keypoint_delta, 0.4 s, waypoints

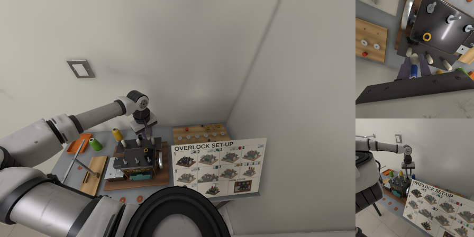R -153 516 375, 0 100 1, -77 0 -64, 23. Base. Camera 715, 0 72 69, 100 0 0

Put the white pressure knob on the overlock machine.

R442497462472500490529500506
